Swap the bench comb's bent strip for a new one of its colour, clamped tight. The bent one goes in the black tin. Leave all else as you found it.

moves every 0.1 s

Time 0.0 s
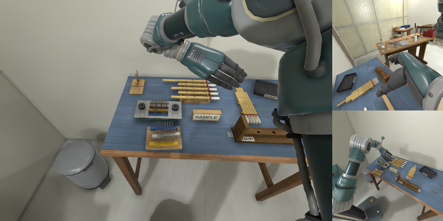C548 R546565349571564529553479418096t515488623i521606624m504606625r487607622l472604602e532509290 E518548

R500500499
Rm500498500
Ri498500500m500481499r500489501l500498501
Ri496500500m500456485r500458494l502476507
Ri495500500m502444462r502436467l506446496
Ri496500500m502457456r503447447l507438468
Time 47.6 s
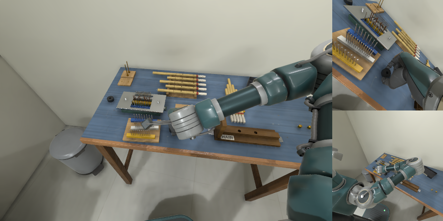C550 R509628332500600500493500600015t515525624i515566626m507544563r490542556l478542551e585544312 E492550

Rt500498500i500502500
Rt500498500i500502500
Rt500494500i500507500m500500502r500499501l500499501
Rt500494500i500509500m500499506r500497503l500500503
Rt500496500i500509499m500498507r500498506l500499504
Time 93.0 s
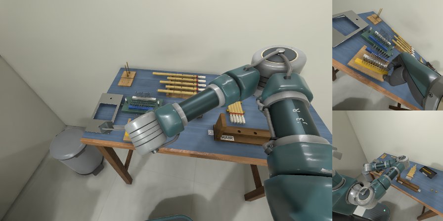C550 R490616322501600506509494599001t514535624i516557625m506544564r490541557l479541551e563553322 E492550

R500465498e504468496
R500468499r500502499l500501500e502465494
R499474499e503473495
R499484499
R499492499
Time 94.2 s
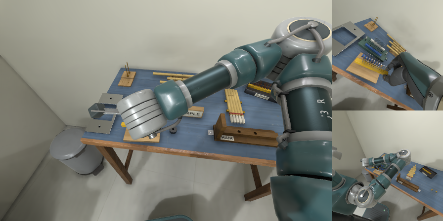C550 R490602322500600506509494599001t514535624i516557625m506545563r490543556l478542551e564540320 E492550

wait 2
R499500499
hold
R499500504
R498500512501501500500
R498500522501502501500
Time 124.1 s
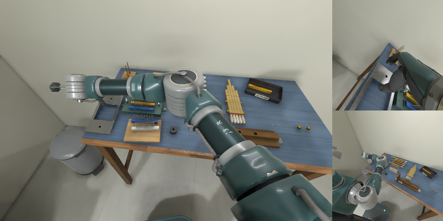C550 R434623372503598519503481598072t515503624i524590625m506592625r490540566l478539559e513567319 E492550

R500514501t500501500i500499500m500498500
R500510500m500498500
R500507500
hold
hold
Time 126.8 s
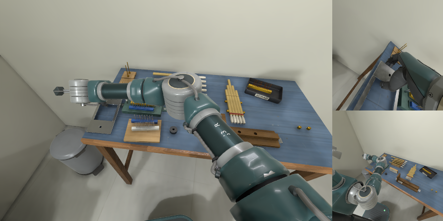C550 R434626373503598518503482598053t515512624i523581625m506580625r490541559l479540553e512569319 E492550

R500491499
R501484499499500500500
R501476500497500501500t503537491m499483496r500501499l500501499
R500469500494500501500
R500466500492500501500
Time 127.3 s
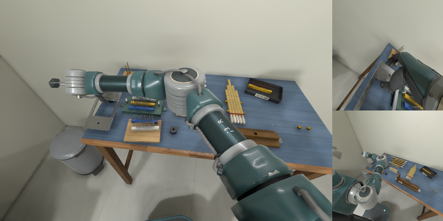C550 R434618373502599515504485599053t515512624i523581625m506579625r490542557l478541551e513564319 E492550

R500471499493499500500
R501478500494499500500
R500488500
R500494499
hold
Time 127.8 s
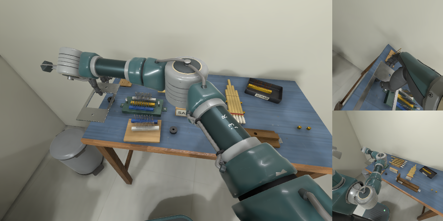C550 R434609373501600507503493600053t515512624i523581625m506579625r490542556l478541551e513559320 E492550

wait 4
R500500499
hold
hold
hold
R506498498499505500500
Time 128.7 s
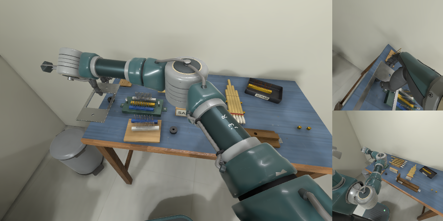C550 R434609373501600507503493600053t515512624i523581625m506579625r490542556l478541551e513559320 E492550

R513498497499510500500
R519497497498515499500
R522497497498517498500e500502500
R524496497498519498500
R525497496498519499500
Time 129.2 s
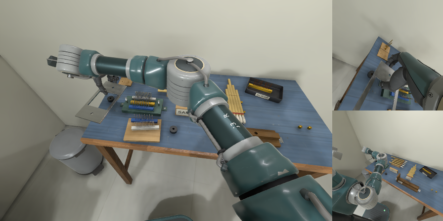C550 R443607372504600504527495596053t515512624i523581625m506579625r490542556l478541551e514558320 E492550

R525496497499519499500
R524498497499519499500
R524498497499519499500
R525499496499519499500e504494502
R525500496499519500500
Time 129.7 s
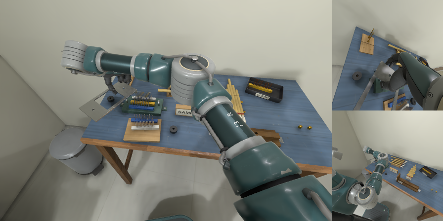C550 R456607370506600502558495582053t515512624i523581625m506579625r490542556l478541551e517558321 E492550

R525499497499520500500
R525501496499520500500e507499502
R525500496499519500500
R525499496499519500500
R525499496499519500500
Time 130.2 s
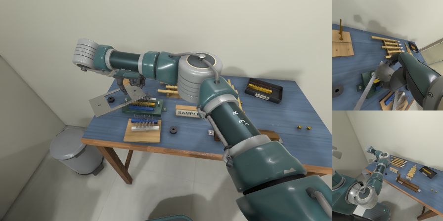C550 R468608369506600499582496558053t515512624i523581625m506579625r490542556l478541551e521558322 E492550

R526499497500519500500
R526500497500519500500
R525499496500519500500e507475501
R524499496499520500500e506479500
R524499496499519500500e508485500
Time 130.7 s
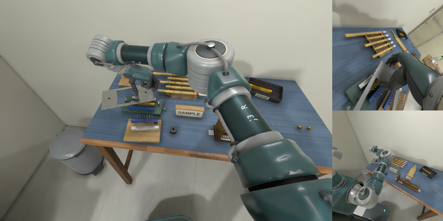C550 R481608367506600497596495527053t515512624i523581625m506579625r490542556l478541551e526550323 E492550

R525501497499519500500e510490500
R525503497500517500500e512494501
R523503497500515500500e512496501
R518503496499512500500e511497500
R513502497500509501500
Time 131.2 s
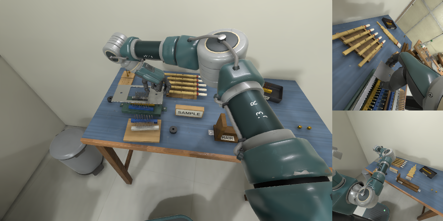C550 R493609366505600495600495499053t515512624i523581625m506579625r490542556l478541551e532547324 E492550

R506500498500505501500
R502500498
hold
hold
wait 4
R498498499
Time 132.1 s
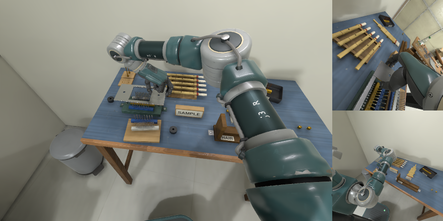C550 R495610366504600495600495495053t515512624i523581625m506579625r490542556l478541551e533547324 E492550

hold
hold
hold
R500502499502500500500
R500506498503500500500e498497500
R499511498503500500500e497497499
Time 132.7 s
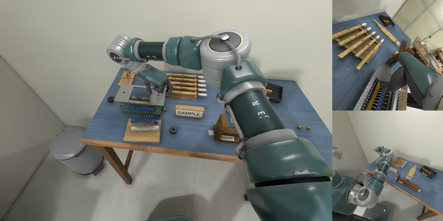C550 R495611366505600497600495495053t515512624i523581625m506579625r490542556l478541551e533547324 E492550

R499512498e496501500
R499512498501499500500e496505501
R500510499
R500506499
hold
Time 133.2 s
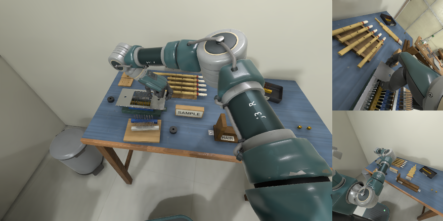C550 R495617366505600499600495495053t515512624i523581625m506579625r490542556l478541551e532547324 E492550

hold
hold
R499499499
R498501499
R498503498
R499505498
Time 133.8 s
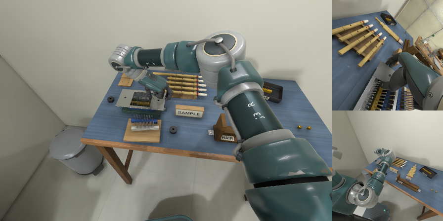C550 R494618366505600499600495495053t515512624i523581625m506579625r490542556l478541551e532548324 E492550

R500504499
R500503499
R500502499
hold
hold
hold
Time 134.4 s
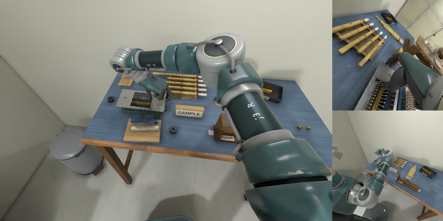C550 R494619366505600499600495495053t514512624i523581625m506580625r490542556l478541551e532549324 E492550

R499497499
R499494499
R499492499
R499492498
hold
